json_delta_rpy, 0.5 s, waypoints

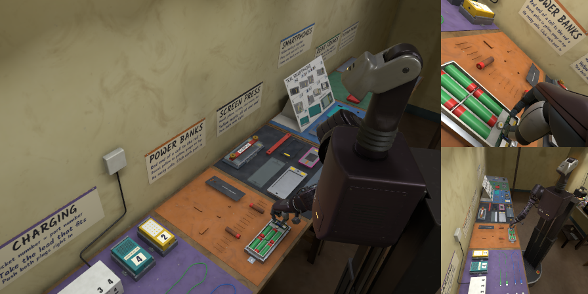R 165 -286 884, 0 0 -100, 86 -52 0, 6, tips 12 26 104, 13 53 105, 6 36 62, -8 34 56, -18 33 50. Base. Camera 276 568 1885, 10 -78 -62, -99 -15 2

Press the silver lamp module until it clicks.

{"arm": {"position": {"x": 0.7, "y": -0.2, "z": -10.8}, "grip": 0.01, "thumb": {"thumb_x": 0.1, "thumb_y": 7.2, "thumb_z": 0.0}, "index": {"index_x": 1.5, "index_y": -9.3, "index_z": 0.2}, "middle": {"middle_x": 0.0, "middle_y": 0.1, "middle_z": 0.2}, "ring": {"ring_x": 0.0, "ring_y": -0.1, "ring_z": 0.0}, "little": {"little_x": 0.2, "little_y": 0.0, "little_z": 0.1}}, "base": {"forward": -0.1, "left": 0.1, "turn_left": 0.0}}
